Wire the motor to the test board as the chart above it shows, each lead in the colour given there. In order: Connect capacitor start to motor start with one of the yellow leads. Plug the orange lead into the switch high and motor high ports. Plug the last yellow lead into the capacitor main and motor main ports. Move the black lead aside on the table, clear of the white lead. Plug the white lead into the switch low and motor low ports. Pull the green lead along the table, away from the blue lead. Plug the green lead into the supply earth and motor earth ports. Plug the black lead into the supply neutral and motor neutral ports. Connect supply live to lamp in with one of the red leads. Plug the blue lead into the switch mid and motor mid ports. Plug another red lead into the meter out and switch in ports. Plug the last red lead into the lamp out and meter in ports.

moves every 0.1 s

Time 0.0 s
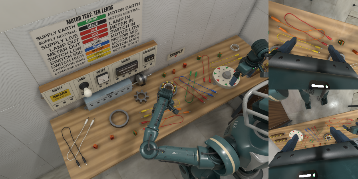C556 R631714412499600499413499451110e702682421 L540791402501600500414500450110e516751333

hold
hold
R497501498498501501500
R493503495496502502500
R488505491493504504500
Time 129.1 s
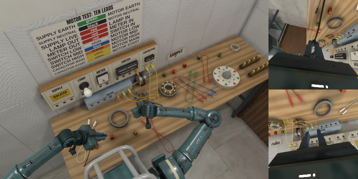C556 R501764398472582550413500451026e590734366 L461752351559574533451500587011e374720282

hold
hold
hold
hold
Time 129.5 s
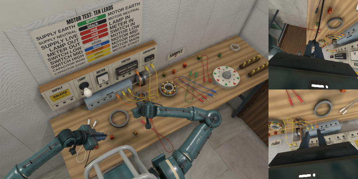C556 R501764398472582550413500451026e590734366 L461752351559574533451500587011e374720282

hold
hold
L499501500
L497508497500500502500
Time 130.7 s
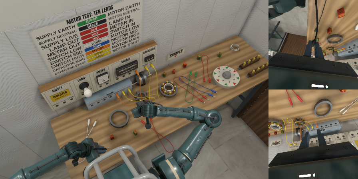C556 R501764398472582550413500451026e590734366 L459782342551582527453500588011e372726281

L523534502
L525532505
L527530506
L528528509500501500500
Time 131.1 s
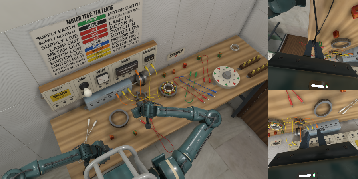C556 R501764398472582550413500451026e590734366 L470795345551582526454500589011e378729294

L528527512e523507533
L524529512
L519533510
L514537508
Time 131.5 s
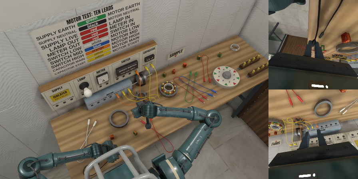C556 R501764398472582550413500451026e590734366 L480809349551582526455500589011e387735307

L511537506
L508531504
L506522503
L503512502e504506504
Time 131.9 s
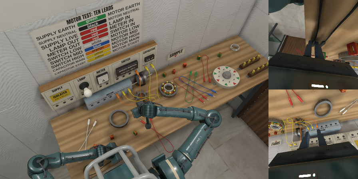C556 R501764398472582550413500451026e590734366 L484821351551582526455500589011e391745312

hold
hold
hold
R496502501500501500500 L499500500500500500515
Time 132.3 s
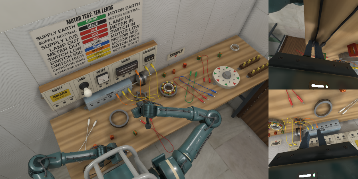C556 R501764398472582550413500451026e590734366 L484821351551582526455500589011e391745312

R492505501
R487508502500502500500 L500500500
R483510502500503500500 L499498499
R482511502500504500500 L495491497
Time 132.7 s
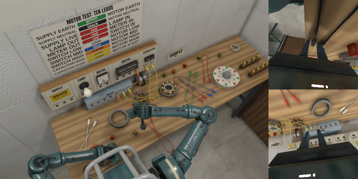C556 R495767399474582551411500454026e585733370 L483820351551582526455500589026e391745312

R482511503500503500500 L488482495
R482511503500503500500 L480472494500498500500
R482511502500503500500 L472466497500494500500
R482511502500503500500 L468471507500489500500
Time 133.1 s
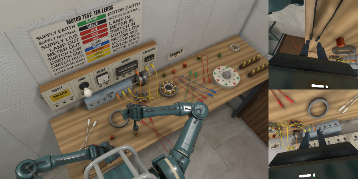C556 R487772400477582552409500459026e576731375 L473808350549582529449500586026e384737304

R482510502500503500500 L467480516500485500500e485485479
R482511503500504500500 L468487522500482500500e489489484
R482511503501504501500 L470490524500482500500e493493489
R481511502501503501500 L471492524500482500500e495496492
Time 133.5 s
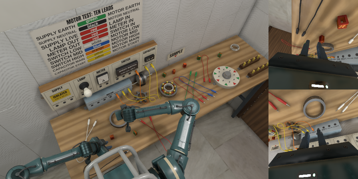C556 R479777401479582554407500464026e567731380 L460803359540582541429500570026e379732297

R481511502500503500500 L472493524501482500500e497497494
R482510503500503500500 L472495525501482500500
R482510503500503500500e478500506 L472496525500482500500
R482511502500503500500e478499505 L472496525500482500500
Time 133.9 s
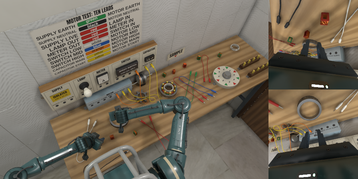C556 R471782402482582554405500468026e557731383 L448800369528582550413500549026e378731295

R482511502500503500500 L472495524500482500500
R482511502500503500500 L472496524500482500500
R482510502500503501500 L472497525501482500500
R485509502500502501500 L472499526501482500500
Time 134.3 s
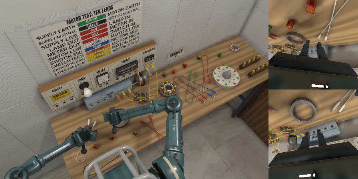C556 R464786403484582555404500473026e547732384 L435799380514582556403500524026e378732296

R489506501500502500500 L472501526500482500500e507501510
R495503501 L472504529500481500500e510500513
L473509531500483500500
L481521532500488501500
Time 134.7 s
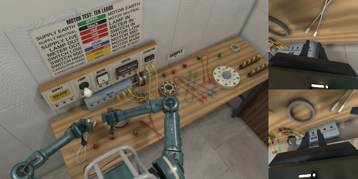C556 R462788403485582555403500474026e544733385 L424802393499582557400500498026e382733301

L489531531500493501500
L495531525
L498523518
L500512509
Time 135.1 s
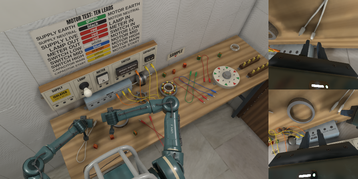C556 R462788403485582555403500474026e544733385 L422814402496582557400500494026e388742309

L500504503501500500500
hold
hold
hold
L501502499500501500500
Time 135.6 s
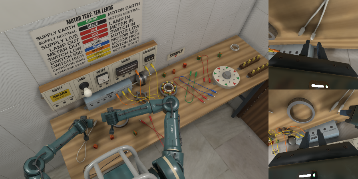C556 R462788403485582555403500474026e544733385 L422814402496582558400500494026e388743309

L501504498500502500500
L501505497
L501505498500502500500
L501505498
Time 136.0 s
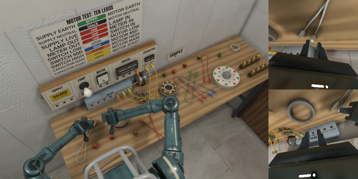C556 R462788403485582555403500474026e544733385 L422816401498582558400500497026e388744309

L501505498500502499500e500498500
L501505498e500498500
L501505499499502500500e500502500
L501505500
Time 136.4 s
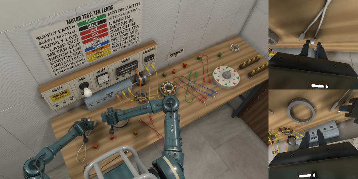C556 R462788403485582555403500474026e544733385 L422818401500582557400500500026e387744309

L501505502500501500500
L501505503
L501504503
L500503503
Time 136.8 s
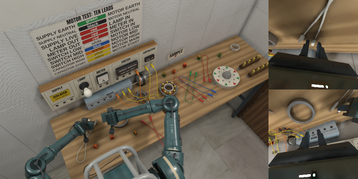C556 R462788403485582555403500474026e544733385 L423820402500582557400500500026e388746310

L500503504
L500504504
L501504504
L500503504
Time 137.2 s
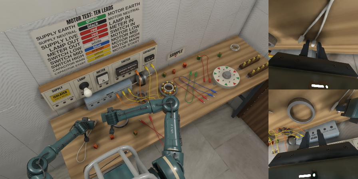C556 R462788403485582555403500474026e544733385 L423822404500582557400500500026e389747311

L500503504
L500504504
L500500500
hold
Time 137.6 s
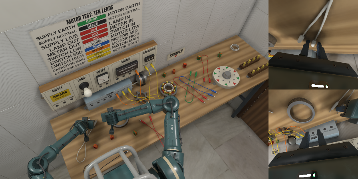C556 R462788403485582555403500474026e544733385 L423822404500582557400500500026e390748311

hold
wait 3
L500501500500500500474
hold
hold
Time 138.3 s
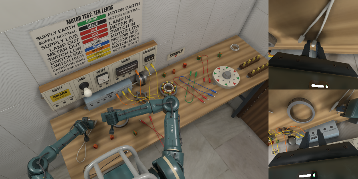C556 R462787403485582555403500474026e544733385 L423822404501582558400500500016e390748311

hold
hold
hold
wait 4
L500499500
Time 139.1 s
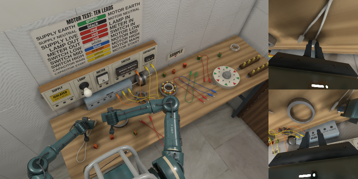C556 R462788403485582555403500474026e544733385 L423822404500582558400500500012e390748311

L500490500
R499500499 L499478499
R493501496500504500500 L492467495
R485504493500508500500 L482463491
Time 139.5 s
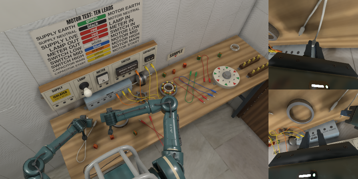C556 R460788402487582556402500478026e542733385 L421811403500582558400500500012e387743309

R475507488500512500500 L470470484500499500500e480479477
R469508485500516500500 L460480479
R466509483501517500500 L455488476499499500500
R465509483501517500500 L454492475499498500500
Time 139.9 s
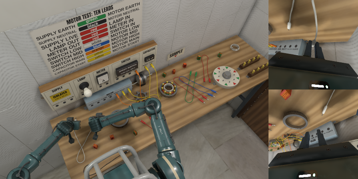C556 R447792395500582557400500500026e522735383 L403803393499582557400500499012e378737297

R466510484500517500500e446507483 L455493475500498500500e479497466
R466512485500518500500e449508479 L455494475e481497465
R468518487501517500500 L454494475500499500500e484498466
R472524493501516501500 L455495477499498500500
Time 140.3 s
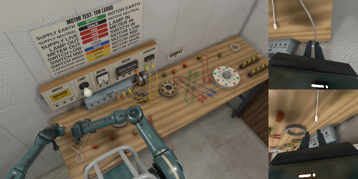C556 R433798389516582555404501527026e499740374 L384801382498582558400500496012e369736281

R484532506500511501500 L463495481
R498537517500505500500 L474497486500499500500
R505534520 L487499493
R505524516
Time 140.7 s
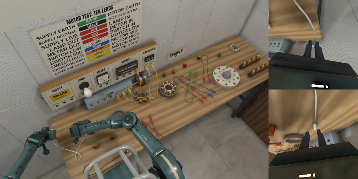C556 R431812395520582554406501534026e493750370 L375799377497582557400500495012e366738273

R503512509
hold
hold
hold
R500501501500501501500
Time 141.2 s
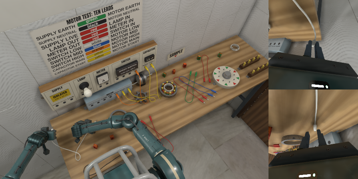C556 R432814397520582554406500534026e494751371 L375800377497582557400500495012e366737273

R499502501500503501500
R498504501500504500500
R497504501500504500500
R498504502500504500500
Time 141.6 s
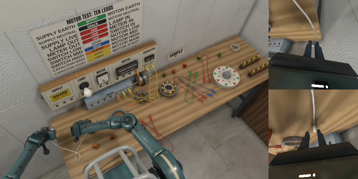C556 R431816397522582553408500539026e492753369 L375800377497582557400500495012e366737273

R498504502500504500500
R498505502500504500500
R498505502500504500500
R498504502500503500500
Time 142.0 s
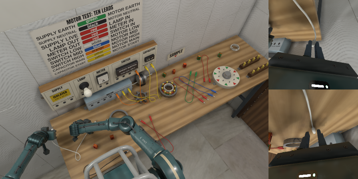C556 R430818398525582551410500544026e489755367 L375799377497582557400500495012e366737273

R500503503500503501500
R500504503
R501504503500501500500
R501504503
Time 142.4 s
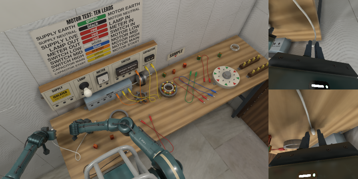C556 R430819399526582550412499547026e489756366 L375799377497582557400500495012e366737273

R501504504
R502504504
R502503503
R502503503
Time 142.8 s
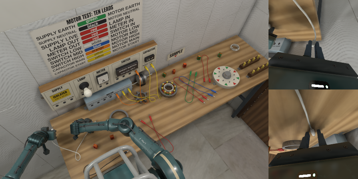C556 R431821401527582551412500547026e489757366 L375799377497582557400500495012e366737273

R502503503500501500500
R502504504
R502504504
R500500500500500500500
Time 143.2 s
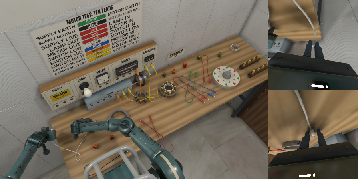C556 R431821401527582550412500548026e489757366 L375799377497582557400500495012e366737273

hold
hold
hold
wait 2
R500500500500500500474
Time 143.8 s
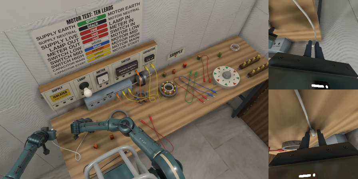C556 R432821401527582550412500548026e489757366 L375799377497582557400500495012e366737273

hold
hold
hold
hold
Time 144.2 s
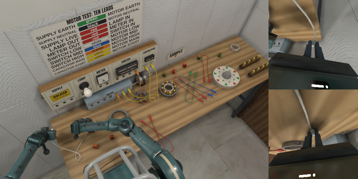C556 R432821401527582550412500548011e489757366 L375799377497582557400500495012e366737273

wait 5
R500494500 L500498500
R500483500 L500494500
R501469498 L501487498
R504457494 L504481493
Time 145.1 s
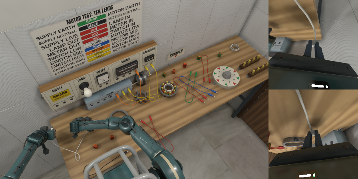C556 R432814401527582550412499548011e490754368 L375797377497582557400500495012e366737272

R507450487e511470510 L507475486e499496495
R511451479e513470509 L511471479e497488478
R514454474e513467507 L513469473e498484474
R516456471e510458502 L514468471
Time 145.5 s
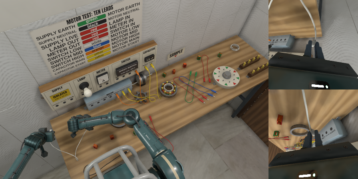C556 R435794393526582550412499547011e496741372 L379785369497582558400500495012e365732264

R516457470e510450496 L515468470
R516458469e509448491 L515468469
R517458468500500499500e511447486 L516467468
R517458469500498499500e512446481 L516467468500499500500
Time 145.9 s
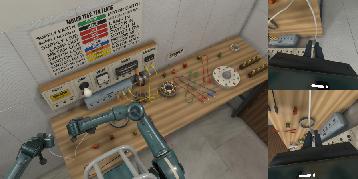C556 R442775380526582551412499547011e501719369 L385771356497582558400500495012e365728252

R514458471499493499500e515446476 L516467469499496500500
R511458473499488499500e519453477 L516466471499494499500
R506464479500482499500e520469486 L513470477500492499500
R500473487500478499500e520483496 L509477485500490500500
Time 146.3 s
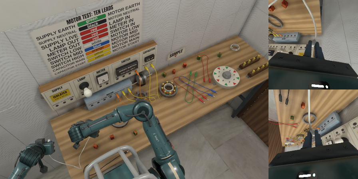C556 R447757368517582555405499530011e508700360 L392757344492582557401500487012e367726244

R495483495499476500500e518492503 L505485494499488500500
R492490501499475500500 L502491499499488500500
R491493503500475500500 L501494502500489500500
R490495503500476500500 L500494502500489500500
